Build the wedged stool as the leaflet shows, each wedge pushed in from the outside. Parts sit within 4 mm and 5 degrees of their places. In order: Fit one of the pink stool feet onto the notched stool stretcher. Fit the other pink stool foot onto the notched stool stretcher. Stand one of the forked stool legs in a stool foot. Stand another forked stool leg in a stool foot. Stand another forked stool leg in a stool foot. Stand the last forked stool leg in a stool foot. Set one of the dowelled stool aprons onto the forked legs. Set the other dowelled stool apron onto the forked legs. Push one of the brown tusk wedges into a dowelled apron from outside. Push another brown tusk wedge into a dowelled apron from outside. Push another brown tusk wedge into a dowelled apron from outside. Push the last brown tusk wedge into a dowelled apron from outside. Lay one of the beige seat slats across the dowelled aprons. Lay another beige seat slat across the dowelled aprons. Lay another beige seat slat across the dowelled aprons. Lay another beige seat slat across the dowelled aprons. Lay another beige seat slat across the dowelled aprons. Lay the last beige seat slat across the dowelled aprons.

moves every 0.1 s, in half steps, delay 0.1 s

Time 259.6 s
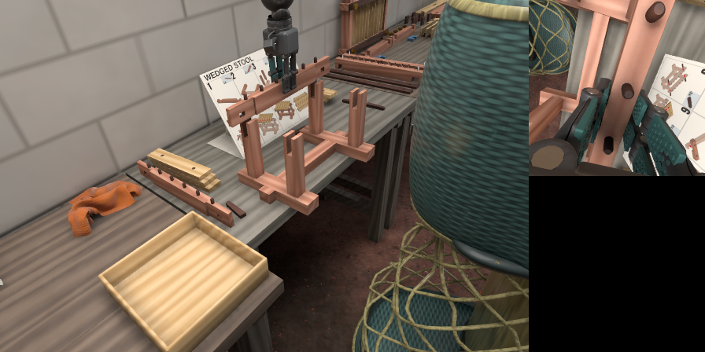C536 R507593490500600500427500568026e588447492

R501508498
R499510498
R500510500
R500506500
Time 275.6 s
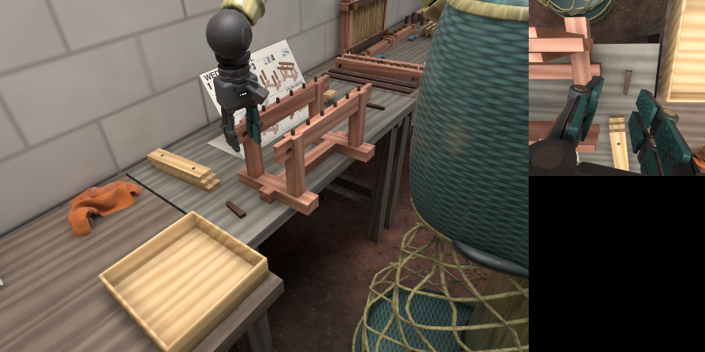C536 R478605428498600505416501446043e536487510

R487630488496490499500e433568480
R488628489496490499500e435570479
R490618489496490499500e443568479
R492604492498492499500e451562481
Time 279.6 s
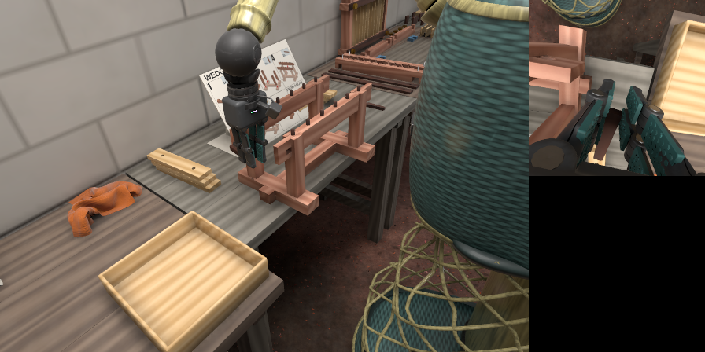C536 R487601421499600501425500434018e540483512

R581444476500494500500e545460503
R597474469501494498500e536466495
R606496468501494498500e528470489
R608512468501494498500
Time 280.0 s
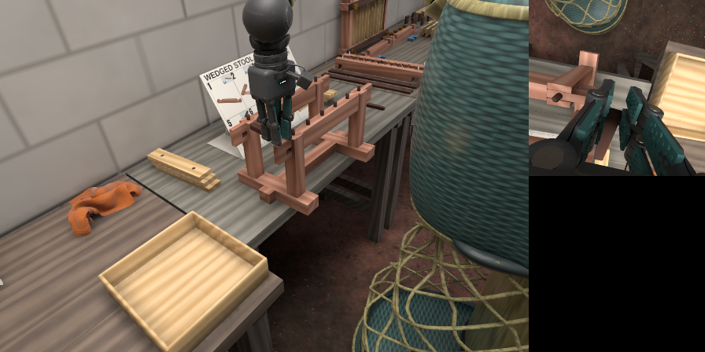C536 R509591415499600501428500431018e549475511

R599520470499494498500
R581534476499494498500
R556546484
R526554494e473510476
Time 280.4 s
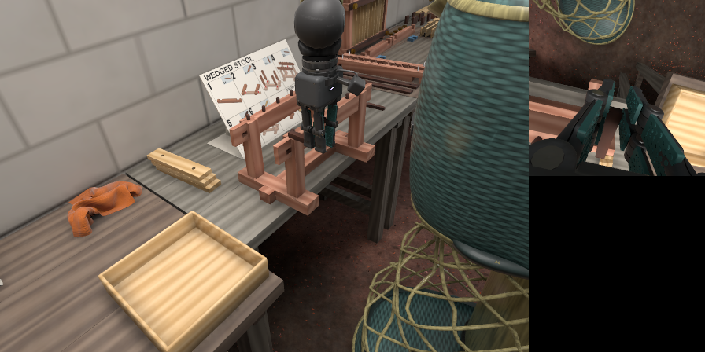C536 R525597410499600501430500428018e550471504

R503554503
R491546510
R488532513
R491518510
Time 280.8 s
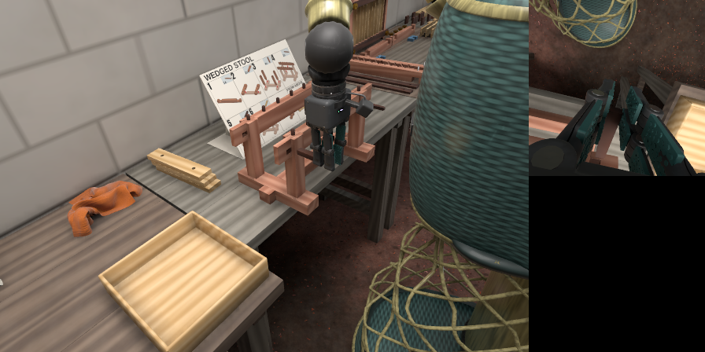C536 R525608411500600501430501428018e545474502

R492508508
hold
hold
hold
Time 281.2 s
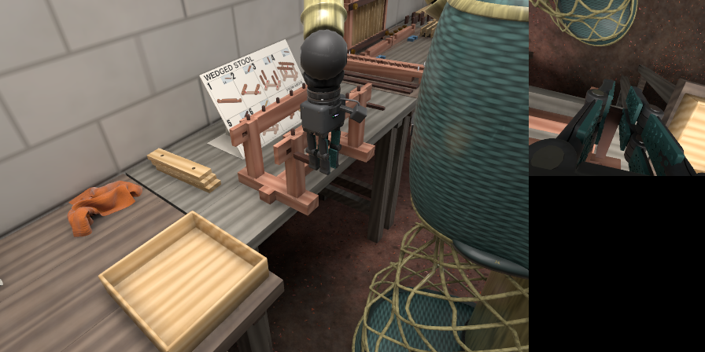C536 R524609413500600501430500428018e544475502

hold
R500500500
R498502501501502502500
R498502501503502503500
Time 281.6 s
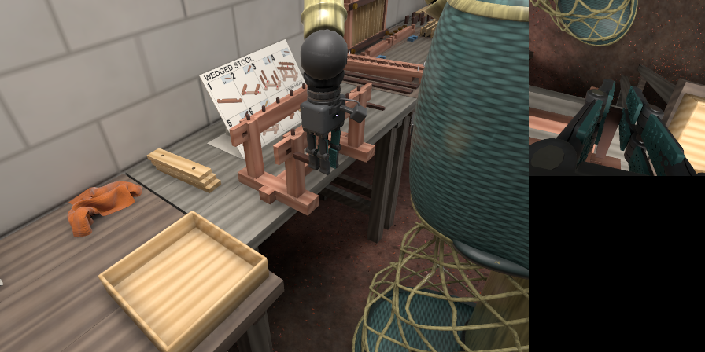C536 R524610413499600501430500429018e544474501

R498500501503502503500
R492500506
R488500513
R486500515
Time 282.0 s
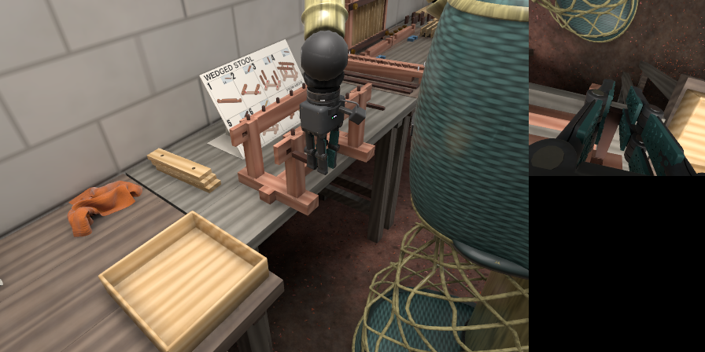C536 R522610415498600503429500429018e545473501

R486500513
R489500512
R489500510
R494500507
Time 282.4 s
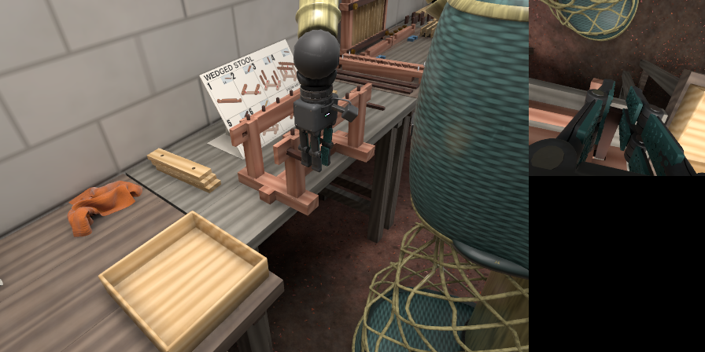C536 R520610417498600502429500429018e545474504

hold
hold
hold
hold
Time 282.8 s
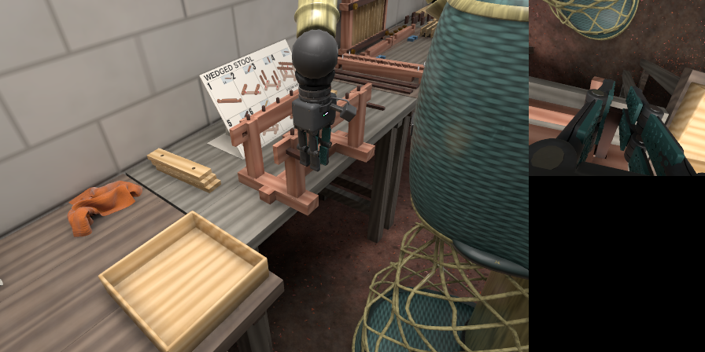C536 R519610418498600503429500429018e546474504

hold
hold
R495498503
R489498510
R483500516498502499500e499514527
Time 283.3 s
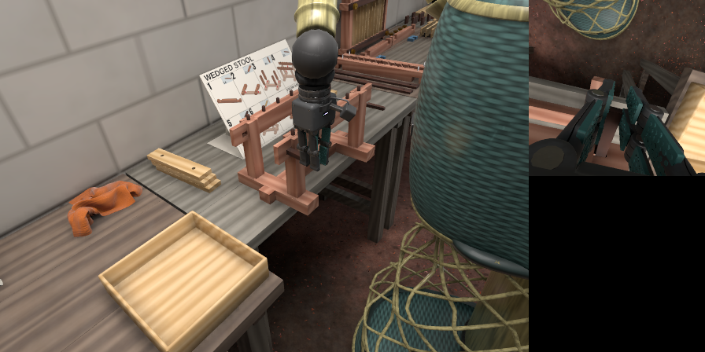C536 R518609418498600502429500429018e546475505

R477500523
R477500525
R478500521501500498500
R484500512
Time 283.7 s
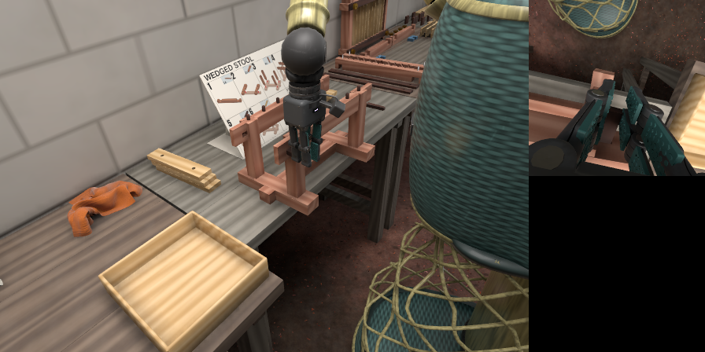C536 R513609423499600501429500430018e546478511

R492500508500500500500
R497500503
hold
hold
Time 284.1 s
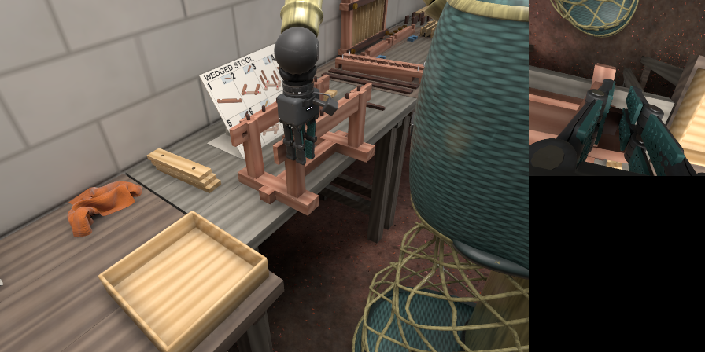C536 R512610425499600501429500430018e546478512

hold
R500500500500500500518
hold
hold
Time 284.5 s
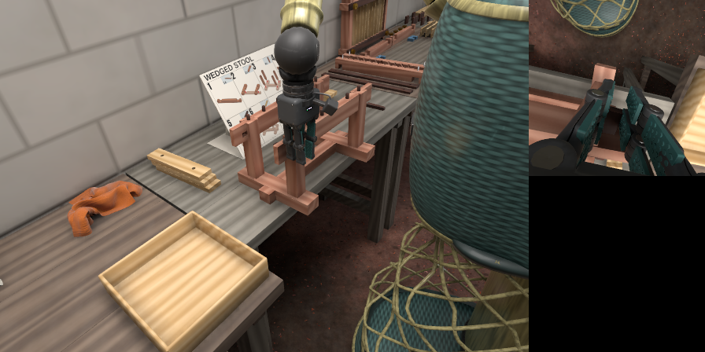C536 R512610425499600501429500430033e546478512

hold
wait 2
R505494495
R509488490
R515476483
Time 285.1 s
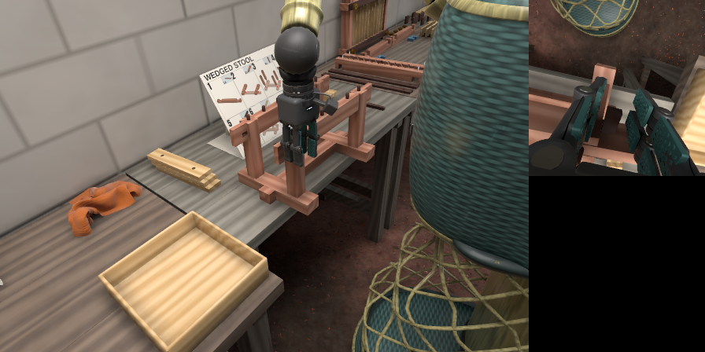C536 R513609424499600501429500430036e547477512

R520464480
R513446489500496500500e527488517
R498432508500492500506
R474428537500488500500
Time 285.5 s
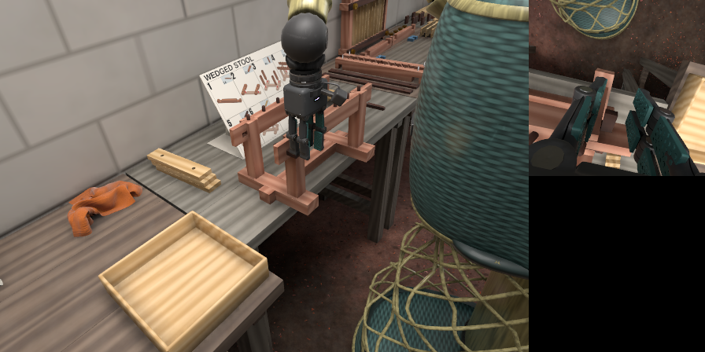C536 R516597422499600502431500428040e553474515

R457434561498484499500
R448454573501480498500e531536580
R447474575501478498500e519540569
R458488557500484500500e513528547
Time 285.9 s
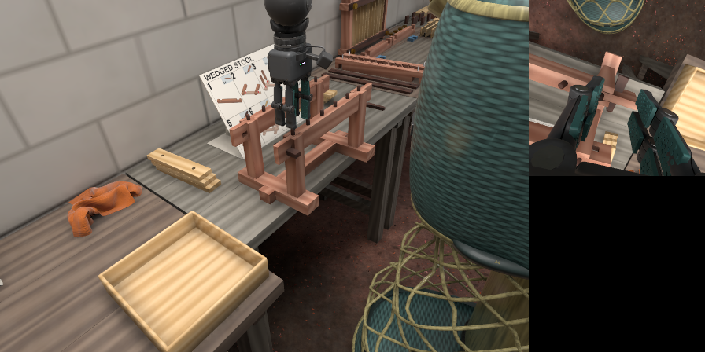C536 R507587434499600501440500420042e560481531

R473496534502490501500e506516526
R488500515
hold
hold
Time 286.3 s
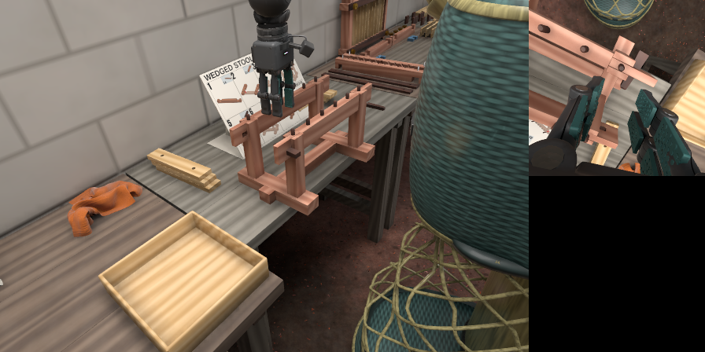C536 R502586441499600501446501416042e561483535

R500500500
hold
B499500494
B497500484
B495500472
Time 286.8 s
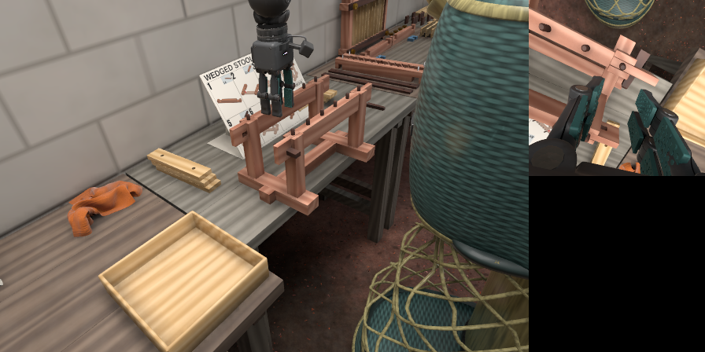C536 R502586443500600501445501417042e564483536

R504498501 B493500460
B491500450
B489501442
R502498501 B488501435
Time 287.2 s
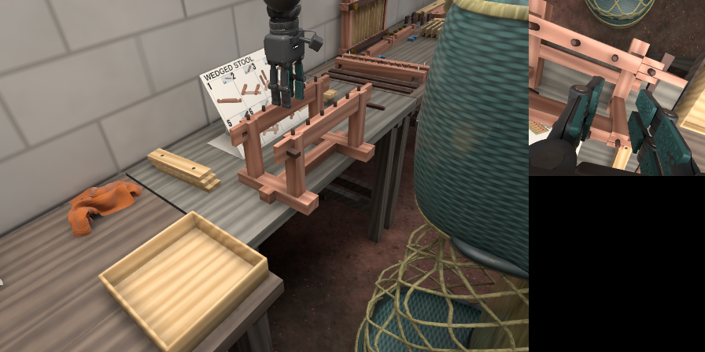C536 R512586456500600501434501425042e588483541

B487501429
B486501426
B486501423
B486501422
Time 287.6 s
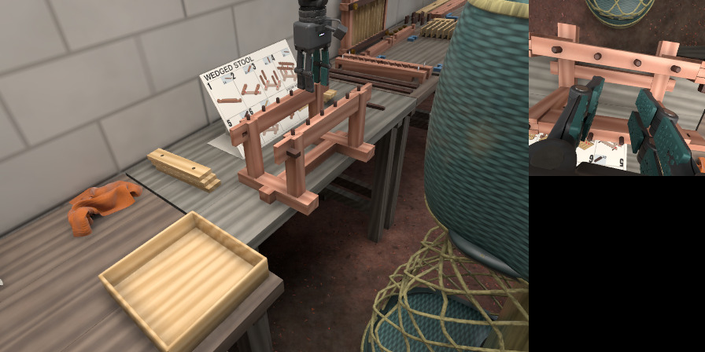C536 R531586476500600501419501441042e625483542

B486501425
B487501429
B488501434
B489501441
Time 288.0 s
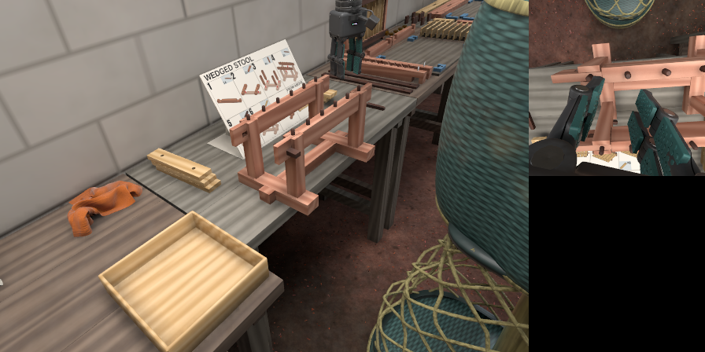C536 R555586491500600501408500460042e660483535

B490501451
B492500460
B495500471
R496500499 B497500481
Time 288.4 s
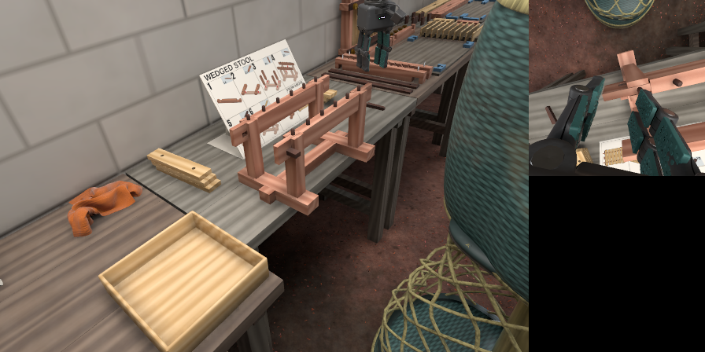C536 R573585498500600501403500474042e680483527

hold
R496500499
hold
hold
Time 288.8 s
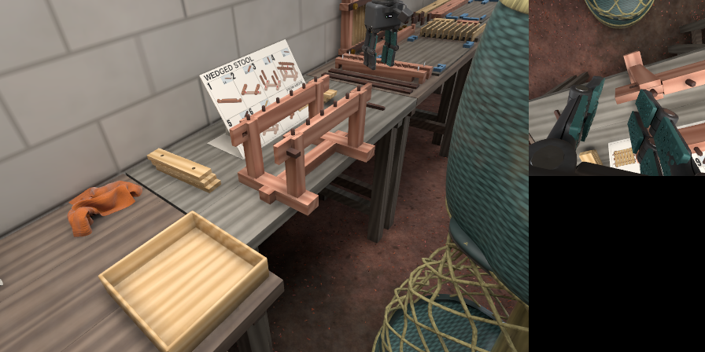C536 R574586498500600501403501476042e681483526

hold
R501502511500498500500
R503506528500494500500
R507514553500488500500
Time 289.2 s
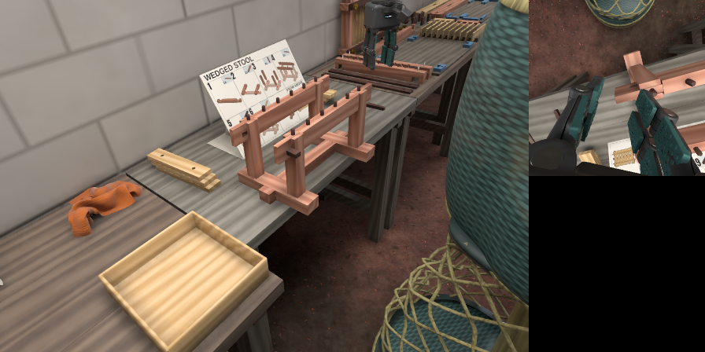C536 R574586501500600501404501474042e682484527

R511522575500482500500
R515534593500478500500e533554540
R517546603500476500500e533562542
R515558603500476500500e525562538
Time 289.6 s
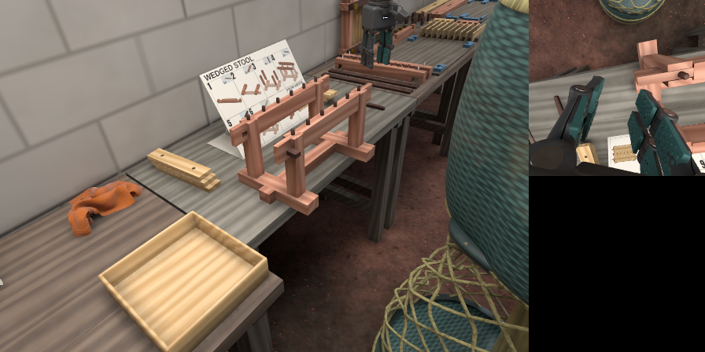C536 R577592517500600501408500461042e689495535

R514566597500476500500e520562536
R513572592502478501500e514560535
R514576590502478501500e510558532
R513578586502478501500e507558529
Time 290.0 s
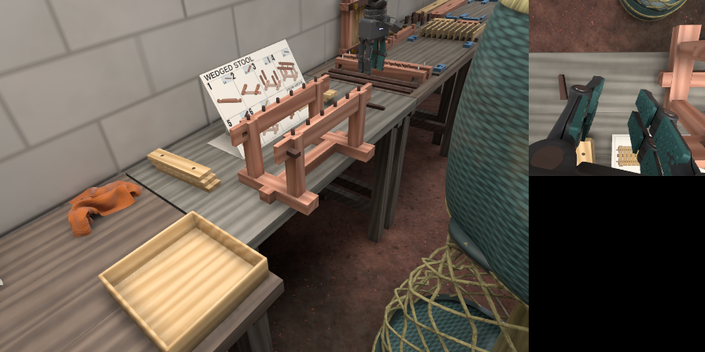C536 R580607539500600500416500446042e692509543

R513578584502480501500e504558526
R513580586500480500500e502558525
R511580585500480500500e497562526
R511584584502480501500e494560523
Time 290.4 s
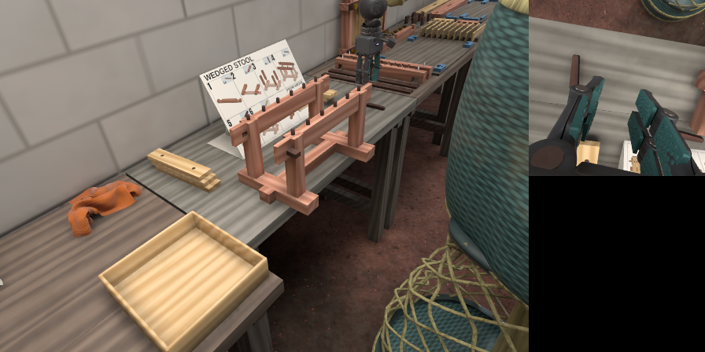C536 R582624558500600499426499433042e692522549

R512582580502480501500e493558521
R509572570502484501500e491552518
R508562558502486501500e492544514
R504544538502490501500e489530510
